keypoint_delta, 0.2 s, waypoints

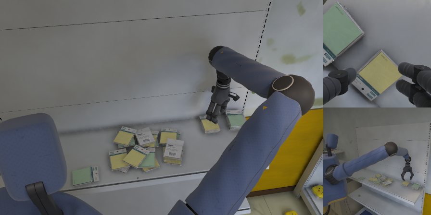R 271 974 1015, 1 100 1, -63 1 -78, 63, tips 0 -44 177, 15 42 178, -15 42 178. Base. Camera 1082, 0 67 74, 100 1 0

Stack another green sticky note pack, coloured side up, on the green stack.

R457502491476500515518498481t500500500i500500500m500500500
